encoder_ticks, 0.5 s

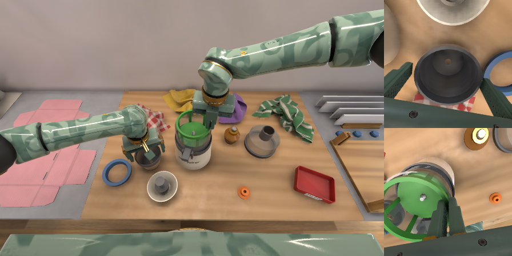R joints 102 17 -116 96 -106 77 -116, 442 -60 223, 0 0 -100, -17 -99 0, 5. L joints 59 37 -86 98 86 -93 -69, 411 170 78, 1 0 -100, -33 94 0, 110. Torso joints 415. Base. Head 0 54. Camera 115 0 662, 58 0 -81, 0 -100 0
3213,2243,724,3145,841,2927,731,5,2716,2471,1072,3168,3032,995,1262,110,415,0,0,2048,2047,2667

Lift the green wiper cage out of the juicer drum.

3277,2257,751,3165,883,2979,699,0,2768,2493,1076,3230,3103,936,1253,106,415,0,0,2048,2047,2667
